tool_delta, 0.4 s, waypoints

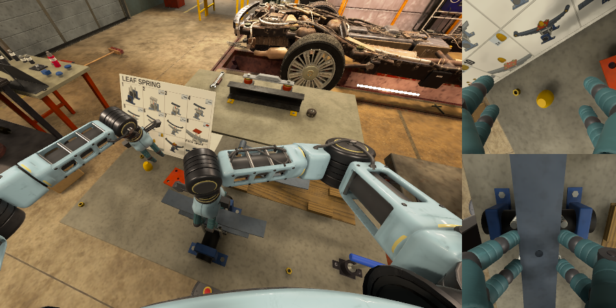R -53 496 176, 0 100 0, 32 0 95, 36, tips 19 -26 130, 19 26 131, -19 26 131, -19 -26 131. L -321 527 451, -6 92 39, 63 34 -70, 94, tips 18 55 131, 19 -56 131, -19 -55 131, -19 55 131. Base. Head -6 52. Camera 664, 0 79 62, 100 0 0

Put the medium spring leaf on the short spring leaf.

R499499505500499500485t500522492i500466485m500466485r500534484 L500500500i500500500m500500500r500501500 B500500500 E499500
